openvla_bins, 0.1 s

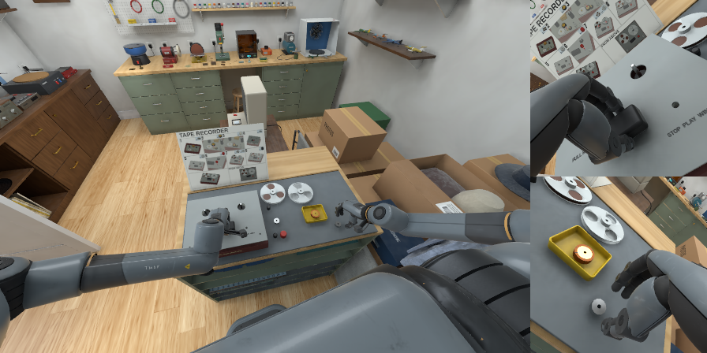R 335 182 755, 0 66 75, -29 -72 63, 40, tips 17 17 124, 26 73 125, 6 73 125, -13 40 67. L -153 195 686, -1 63 77, 17 76 -62, 29, tips 17 -24 123, 26 -69 125, 6 -69 124, -15 -69 121. Base. Head -19 49. Camera 753, 0 -66 -75

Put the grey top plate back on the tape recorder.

128 128 128 128 128 128 104 128 130 128 128 128 128 128 128 128 128 128 128 128 128 128 128 128 128 37 128 128 128 128 128 128 128 128 128 128 128 128 128 128 128 128 128
